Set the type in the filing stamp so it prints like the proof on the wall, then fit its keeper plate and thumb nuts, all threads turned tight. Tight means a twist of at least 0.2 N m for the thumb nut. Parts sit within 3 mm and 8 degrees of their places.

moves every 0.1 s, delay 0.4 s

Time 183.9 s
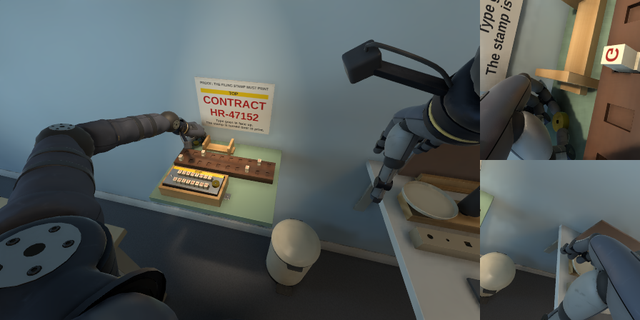C543 R557551303500600500553500585096t515488623i521606624m504606625r487607622l472604602e614513242 L451633424478593530420500440010t518472606i518437607m507457573r490460565l479461558e408560330

L500500500t500499499
L500499500m500499498r500499499l500499499
L500492500
L500480500
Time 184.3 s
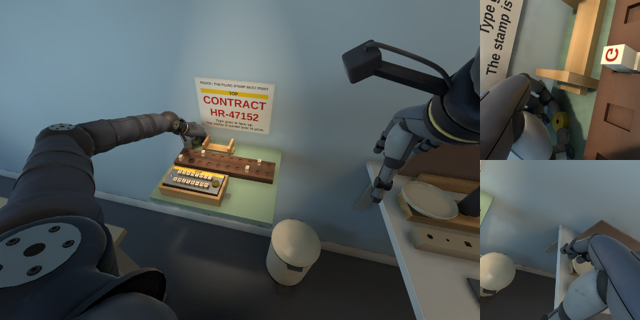C543 R557551303500600500553500585096t515488623i521606624m504606625r487607622l472604602e614513242 L451633424478593530420500440011t517472606i518437608m507457569r490460561l479461555e408560330

L501470500
L501466500
L500468496500498500500
L498472489500495500500
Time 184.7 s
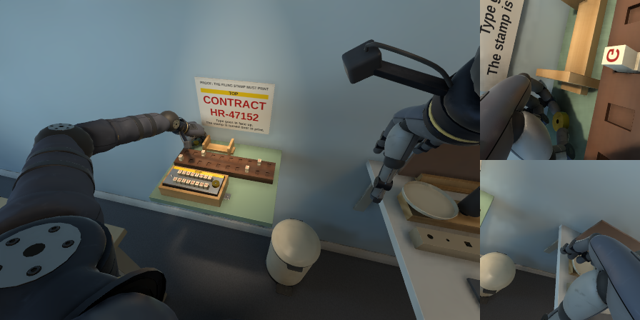C543 R557551303500600500553500585096t515488623i521606624m504606625r487607622l472604602e614513242 L451632424478593530420500440011t517472606i518437608m507456567r490459560l479460554e408560330

L496480478499492500500
L494489464499489500500
L493496454500487500500t500498499i501504498r500499499l500499499
L492499451500484500500m500500499r500499498
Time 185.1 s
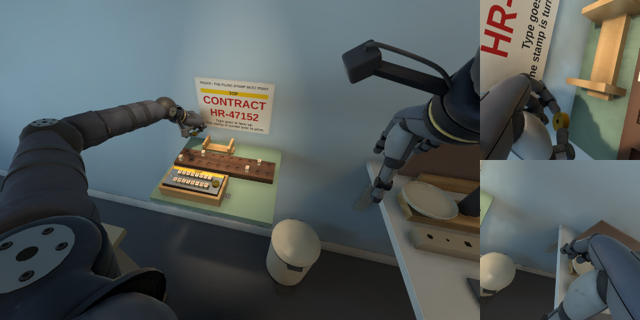C543 R557551303500600500553500585096t515488623i521606624m504606625r487607622l472604602e614513242 L451618423477593530421500439011t517472606i518437608m507456567r490459560l479460554e405556328

L492500450499482500500t500497499i501505498m500500498l500499498
L492500449499482500500i501506497m500500497r499499498
L492501449499482501500t500496498r499499498l500499498
L492501449499483501500m500499498
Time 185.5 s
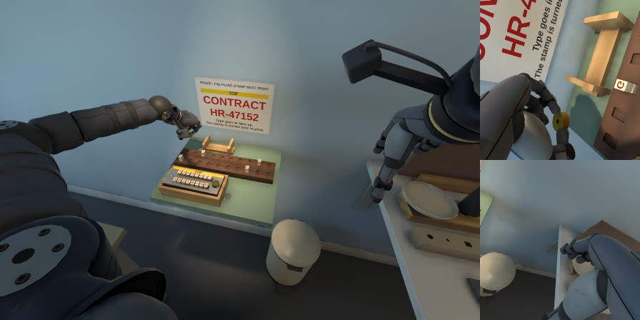C543 R557551303500600500553500585096t515488623i521606624m504606625r487607622l472604602e614513242 L449612408473593526431500428011t517472606i518437608m507456567r490459560l478460554e394552319

L492501450499484500500t499497498i501507497
L492501452499486500500r500499499e490497483
L493503461499489500500e493500488
L495508474498492500500e497501494
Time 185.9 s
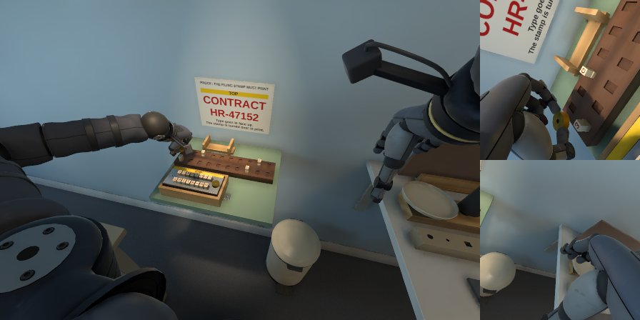C543 R557551303500600500553500585096t515488623i521606624m504606625r487607622l472604602e614513242 L445612386467593518453501412010t518471606i518436608m507456564r490458557l478458552e386549308

L498509486498496501500
L499505494499499501500t499498499i501506497
L500501499t499500499i501504498
Lt499501499m500501502r500501501l501501501
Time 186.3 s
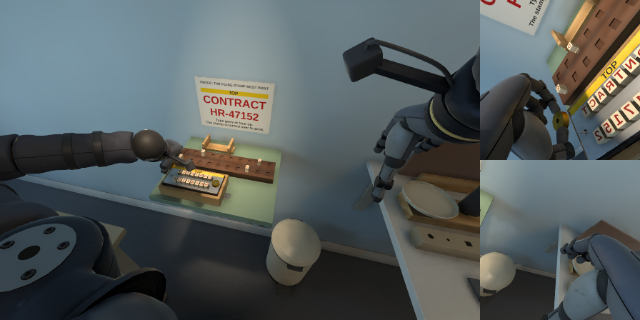C543 R557550303500600500553500585096t515488623i521606624m504606625r487607622l472604602e614513242 L441612366464593512473502404011t518471606i518436608m507455563r490457556l478458551e381547301

Lm500501503r500501502l501501502
L500502500
L502505501t500499500i500503499m500500502r500501502l500501502
L502507501
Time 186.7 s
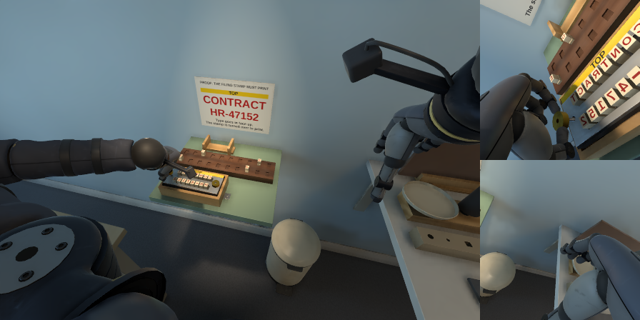C543 R557551303500600500553500585096t515488623i521606624m504606625r487607622l472604602e614513242 L440615362463593509476500403011t517471606i518436608m507455563r490457556l478458551e381547300

L501507501
L501504500
L500502499
hold
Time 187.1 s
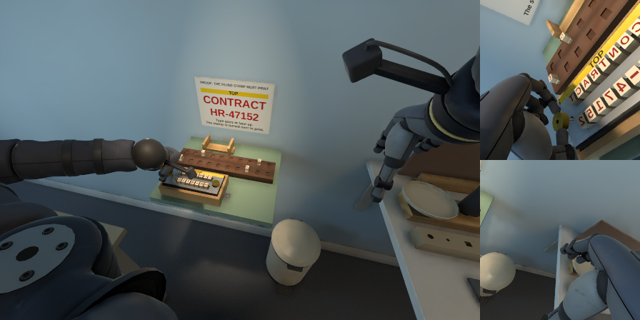C543 R557551303500600500553500585096t515488623i521606624m504606625r487607622l472604602e614513242 L441616362463593509476500403011t517473606i518437608m507456566r490458558l478459553e382548301

Lt500498499i501504498m500500499r500499499l501499499
L500501500t500497499i501505498m500500498r500499498
Ll500499498
L501500501t500497499i501507497m500500498r500499498
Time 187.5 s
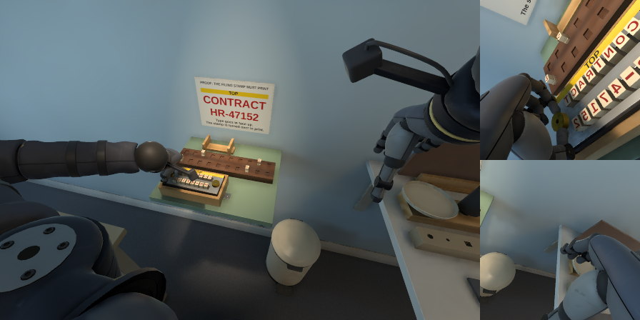C543 R557551303500600500553500585096t515488623i521606624m504606625r487607622l472604602e614513242 L441617362463593509476500403011t517472606i518437608m507456566r490459559l478460554e382548302

Lt500499499i501505498
L499499501t499501499i500504498
L498499500m500500501r500501501l501501501
L498499499i501503498m500500502r500501502l501501502
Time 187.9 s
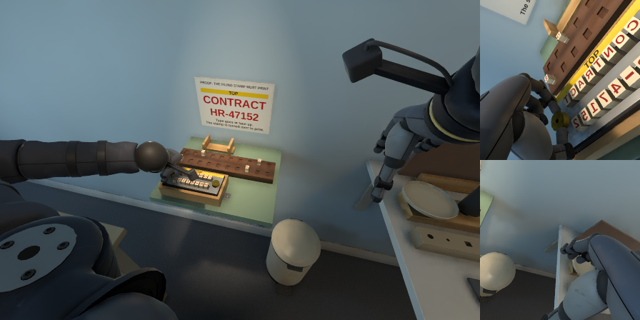C543 R557551303500600500553500585096t515488623i521606624m504606625r487607622l472604602e614513242 L441618362463593509476500403010t517471606i518436608m507456565r490458558l479459552e382548302

L499500498t500499500m500500503
L500500497
L502500497
hold
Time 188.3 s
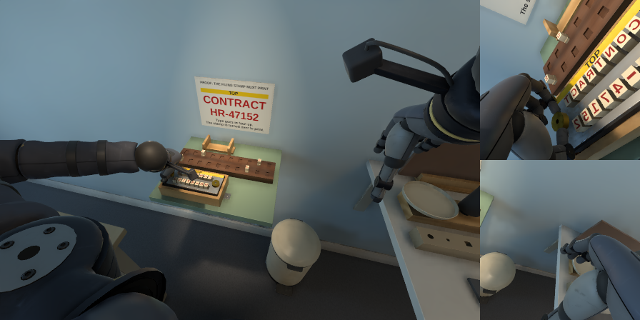C543 R557551303500600500553500585096t515488623i521606624m504606625r487607622l472604602e614513242 L441618362463593509476500403011t517473606i518437608m507456564r490457557l478459552e382548302

L503500500
L503500501
L501499502
L500499502
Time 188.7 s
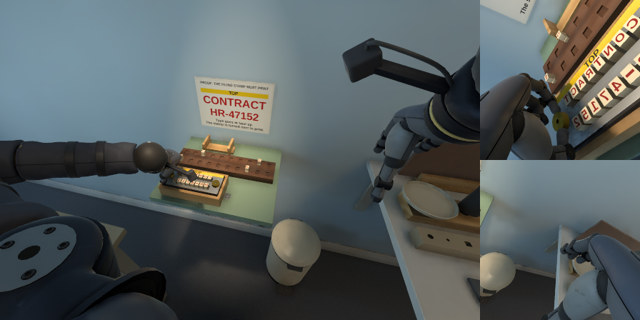C543 R557551303500600500553500585096t515488623i521606624m504606625r487607622l472604602e614513242 L441618362463593509476500403012t517473606i518436607m507456567r490458559l479460553e382548301

L499500501
L499501500
L499501499
hold
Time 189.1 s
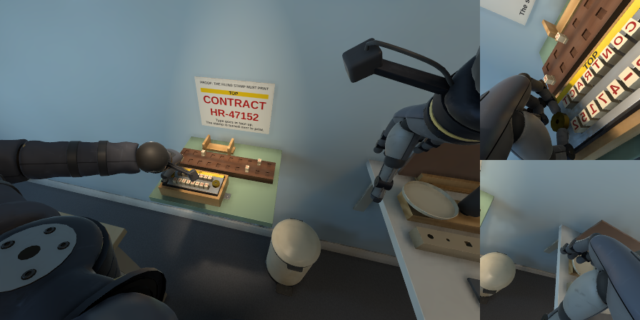C543 R557551303500600500553500585096t515488623i521606624m504606625r487607622l472604602e614513242 L441618362463593509476500403011t517472606i518437607m507456567r490458559l479460553e382548302

hold
hold
L500501500
L500502500
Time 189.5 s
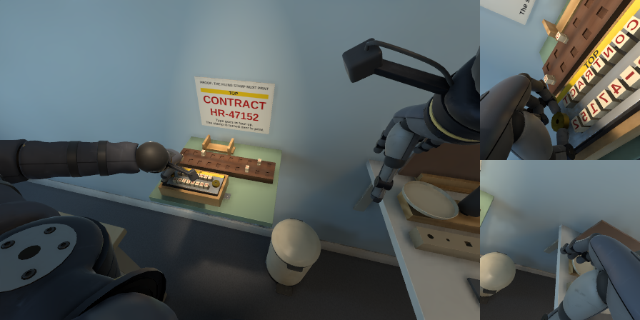C543 R557551303500600500553500585096t515488623i521606624m504606625r487607622l472604602e614513242 L441618362463593509476500403011t517472606i518437607m507456567r490458559l479460553e382548302

L500502500
hold
L500500499
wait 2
Li500501500
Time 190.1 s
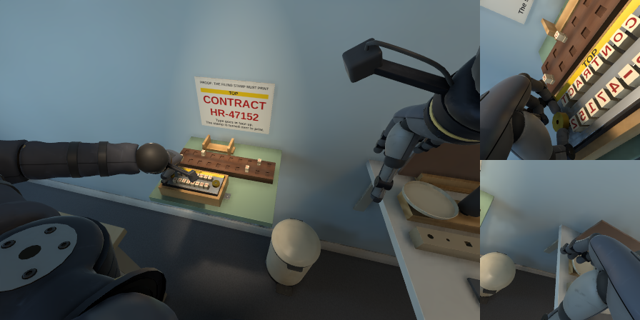C543 R557551303500600500553500585096t515488623i521606624m504606625r487607622l472604602e614513242 L441619362463593509476500403011t517473607i518437607m507456567r490458559l479460553e382548302

L499500499500501500500t500501500i500501500
Lt500502500i500499500
L499500500499501499500t500503500i500497499
L499500500498500493500t500504500i500496500
L499500500497500487500t499504500i499493500m500500502r500500502l500500502
L499499500496500484500m500501505l500500503
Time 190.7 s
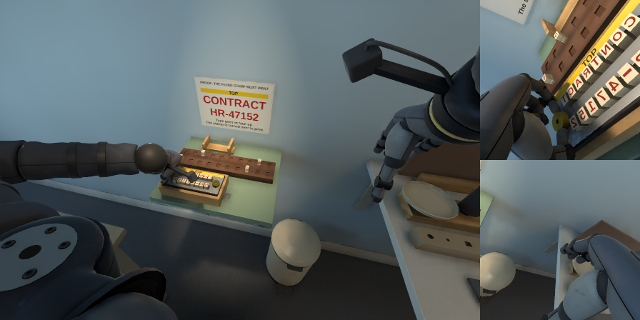C543 R557551303500600500553500585096t515488623i521606624m504606625r487607622l472604602e614513242 L441619362464593509475500403012t517473607i518436607m507456567r490458559l479460553e382548302

L499499501496500483500m500501505l500500503
L499500501496500484500m500500505r500500502
L498501500497499485500l500500502
L499500500498500490500r500500502
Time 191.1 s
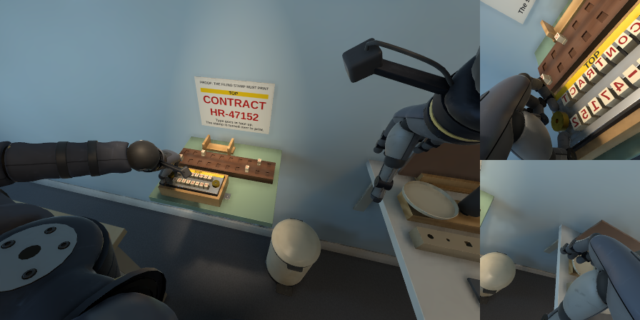C543 R557551303500600500553500585096t515488623i521606624m504606625r487607622l472604602e614513242 L441619362476597506475499403020t517478606i518430607m507456568r490458560l479460554e380546298

Lr500500502
L500500500500500500500r500500502l500500501
L500500500
L501500501r500501501l500501501
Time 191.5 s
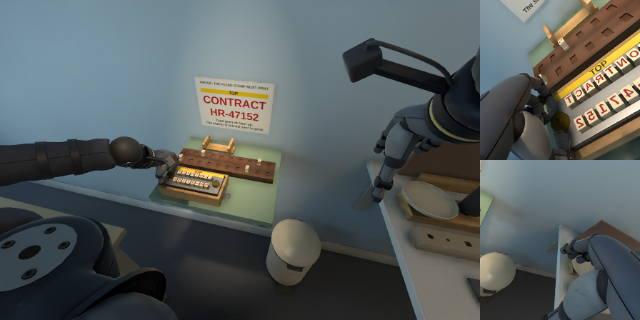C543 R557551303500600500553500585096t515488623i521606624m504606625r487607622l472604602e614513242 L441619362499600500475500403021t516478607i517428607m507456573r490458562l478460557e377544290

L507499507r500501501
L511499513l501501501
L504500511r500501501
L495499507t501498499e498503497
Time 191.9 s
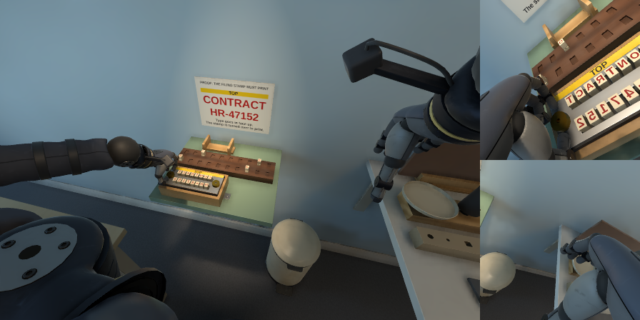C543 R557551303500600500553500585096t515488623i521606624m504606625r487607622l472604602e614513242 L441619362500600500475500403021t516478607i517428607m507456574r490458564l478460558e377544289

L489500508t500496498
L487501511
L488500515t497494497
L489501514
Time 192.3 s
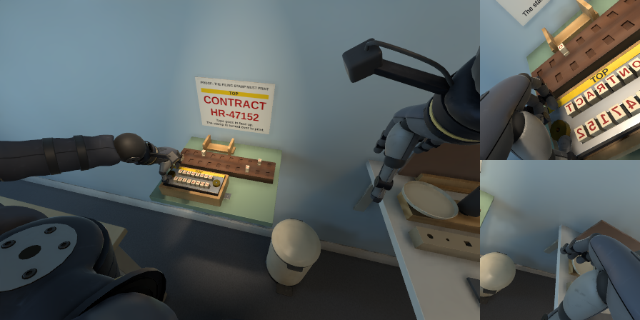C543 R557550303500600500553500585096t515488623i521606624m504606625r487607622l472604602e614513243 L443619365500600500475499403024t517481608i517428607m507456574r490460565l479461560e378545294

L488501483t499494497
L486500452t500499500
L496497463t500502501
L509498492
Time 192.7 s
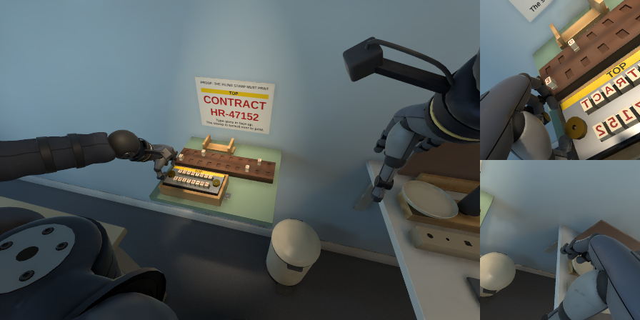C543 R557550303500600500553500585096t515488623i521606624m504606625r487607622l472604602e614513243 L438619369500600500475500403022t516479606i517428607m507456574r490460566l479461560e378545292

L515502506
L516503505i500499501
L519501498
L523500496i499496503
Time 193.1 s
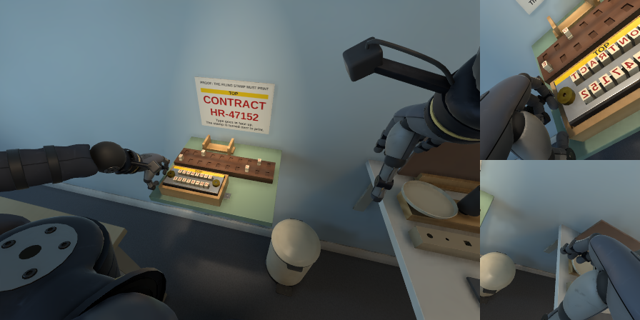C543 R557550303500600500553500585096t515488623i521606624m504606625r487607622l472604602e614513244 L435618357500600501475501403020t516477606i517428607m507456574r490460566l479461560e375542282

L528501511
R507502500 L531502527i500498502
L514503524i500501501
R501500501 L492500510i500501500
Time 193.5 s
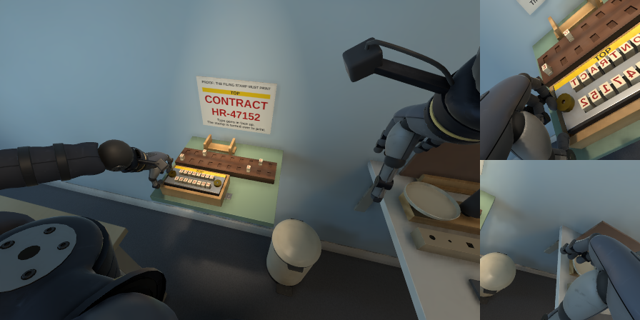C543 R558550303501600500553500585096t515488623i521606624m504606625r487607622l472604602e616513242 L439619358499600501478500403021t516478606i517429606m507456574r490460566l479461560e377543284

R494498500 L481499505i500501499e496501491
L479500508t497497499i500501499
L481501515
R500501503 L486501514t492493498
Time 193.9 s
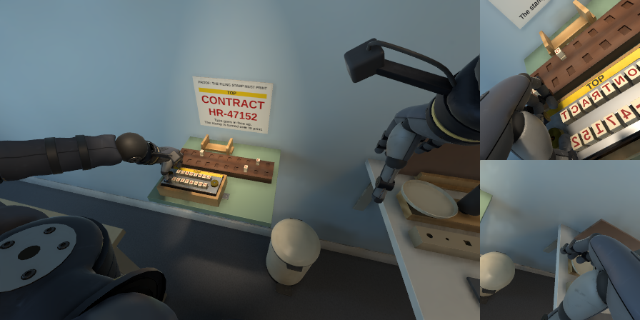C543 R557551303500600500553500585096t515488623i521606624m504606625r487607622l472604602e613513242 L444619365500600499475499403025t519481607i516427609m507456574r490460566l479461560e377545293

R500501503 L488500485t495492497
R501500500 L487500454t499497499
L497498464t501501500
L509498492t502502501
